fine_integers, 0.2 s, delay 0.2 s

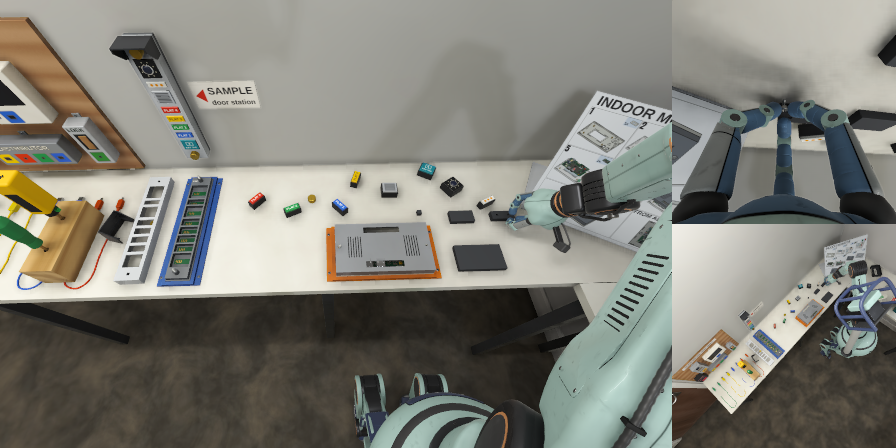R 460 -268 23, 38 7 -92, 29 94 19, 11, tips 0 -12 147, 12 7 147, -12 7 147. Base. Camera 42 209 682, 52 -1 -85, -1 -100 0
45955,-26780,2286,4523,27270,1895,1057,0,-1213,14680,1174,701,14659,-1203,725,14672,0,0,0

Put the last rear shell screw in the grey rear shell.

45935,-26770,2230,4525,27278,1896,0,0,-849,14502,735,407,14498,-741,488,14489,-1,17,0
